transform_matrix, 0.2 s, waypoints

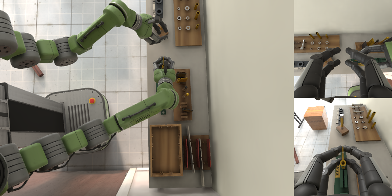R 614 156 96, 10 76 -64, 99 -13 1, 0, tips 18 -6 145, 18 6 145, -18 6 146, -18 -6 146. L 614 246 203, 66 -12 -74, -18 -98 0, 12, tips 18 14 147, 18 -14 146, -18 -14 146, -18 14 146. Camera 495 -158 1261, 2 14 -99, 99 -14 0
right matrix: 0.078 0.992 0.102 0.614 0.638 -0.128 0.760 0.156 0.766 0.006 -0.642 0.096; gripper: 0.000; thumb: 0.018 -0.006 0.145; index: 0.018 0.006 0.145; middle: -0.018 0.006 0.146; ring: -0.018 -0.006 0.146
left matrix: 0.731 -0.177 0.659 0.614 -0.133 -0.984 -0.116 0.246 0.669 -0.003 -0.743 0.203; gripper: 0.012; thumb: 0.018 0.014 0.147; index: 0.018 -0.014 0.146; middle: -0.018 -0.014 0.146; ring: -0.018 0.014 0.146

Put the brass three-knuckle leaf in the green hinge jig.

right matrix: 0.079 0.991 0.105 0.614 0.638 -0.131 0.759 0.156 0.766 0.007 -0.643 0.090; thumb: 0.018 0.022 0.127; index: 0.018 -0.032 0.118; middle: -0.018 -0.034 0.115; ring: -0.018 0.033 0.116
left index: 0.018 -0.014 0.147; middle: -0.018 -0.014 0.147; ring: -0.018 0.014 0.147
